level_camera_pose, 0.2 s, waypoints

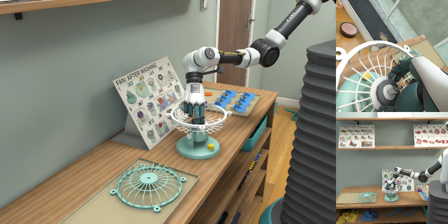R 102 504 1044, 0 100 0, -4 0 -100, 56, tips 15 11 124, 24 82 125, 6 83 125, -10 40 66, -21 39 59. Base. Camera 627, -1 41 91, 100 2 0
R526626511500600500496500400056t500500500i500500500m500500500r500500500l500500500 B500500500

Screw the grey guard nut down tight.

R526626511500600500495500400047t500505500i500495500m500495500l501500500
